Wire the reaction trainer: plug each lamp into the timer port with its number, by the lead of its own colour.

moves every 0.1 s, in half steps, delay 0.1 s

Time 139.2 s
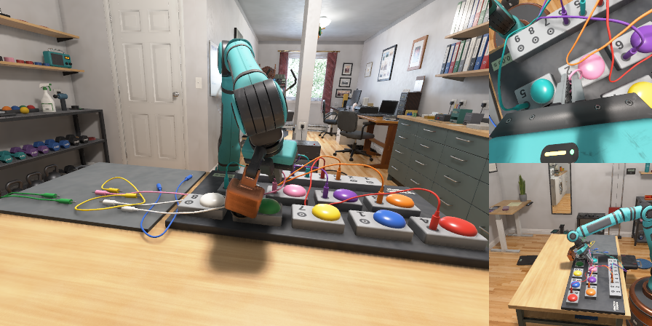C517 R522553390526578557591500459011

R496490496
R494476488
R489448480
R483422477498502500500
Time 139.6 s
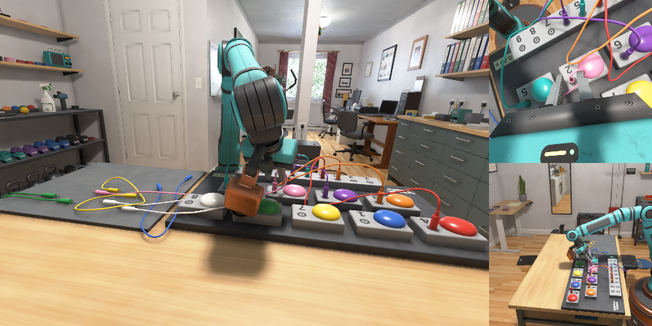C517 R521550388526578558591501459024

R466398485490508502500
R442392496482516507500
R404416509472524515500
R374452514465532521500
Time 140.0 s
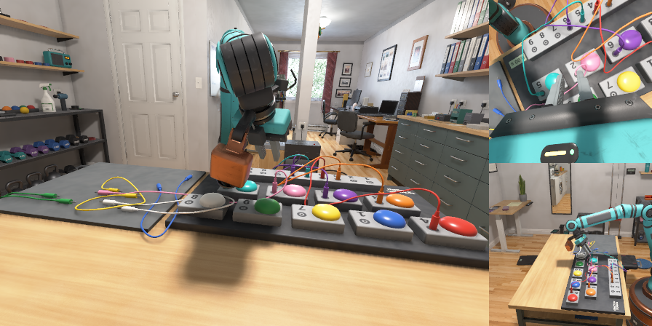C517 R513534386527583549588500452024

R352488517459540529500
R348504517455546535500
R348512517453548541500
R348512515453550547500
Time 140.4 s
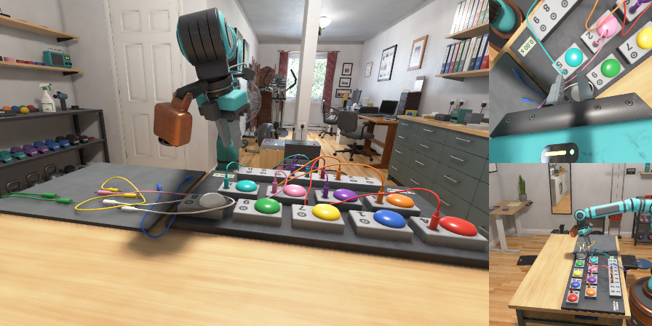C517 R488533388519596521573501431024

R350514515456552553500
R350512515458554559500
R350512515462556563500
R350512515468556567500
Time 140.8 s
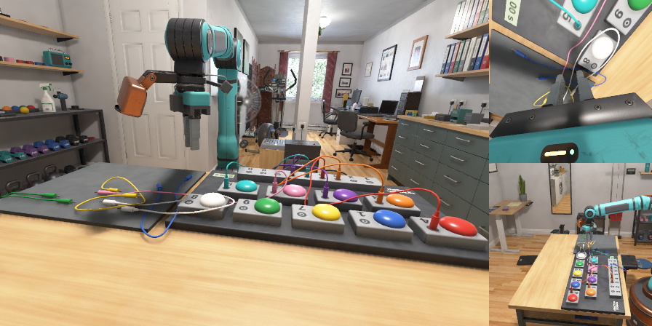C517 R463535390490599496547501412024

R350514515474554567500
R348514515480554569500
R344514515484552569500
R342516515490550566500
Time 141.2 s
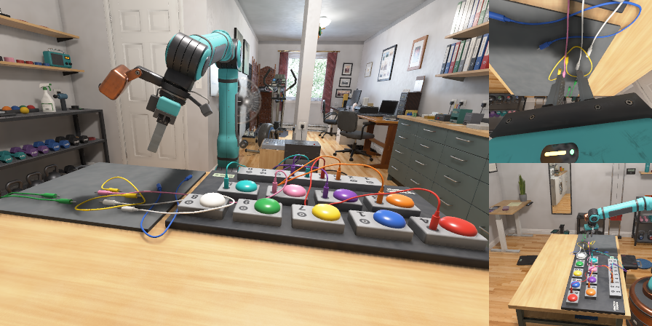C517 R437537393452587493517501401024

R346530515496544560500
R356546514500540554500
R384566512501532542500
R416574509503522532500
